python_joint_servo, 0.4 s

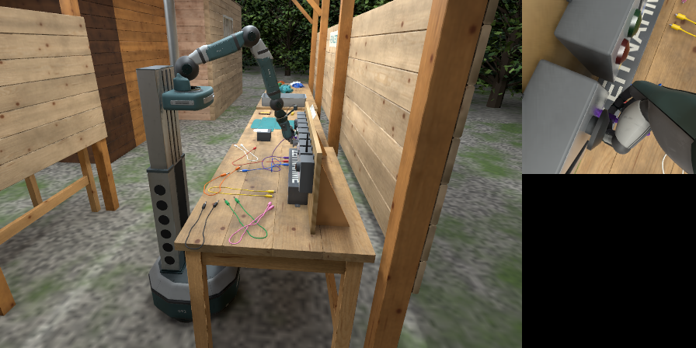R joints -18 59 103 -4 126, 594 189 1006, 44 65 -62, -1 -68 -73, 0, tips 17 36 105, 18 58 107, 6 45 62. Torso joints 915. Base. Camera 552 -1512 1509, -8 92 -39, 100 9 1
arm.servo_j([-0.307, 1.032, 1.803, -0.062, 2.199])
arm.gripper.move(0.000)
arm.move_thumb(0.017, 0.036, 0.105)
arm.move_index(0.018, 0.058, 0.107)
arm.move_middle(0.006, 0.045, 0.062)
torso.move(0.915)
base.move(0.000, 0.000, 0.000)

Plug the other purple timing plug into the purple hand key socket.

arm.servo_j([-0.301, 1.044, 1.756, -0.034, 2.188])
arm.move_thumb(0.021, 0.058, 0.091)
arm.move_index(0.024, 0.034, 0.091)
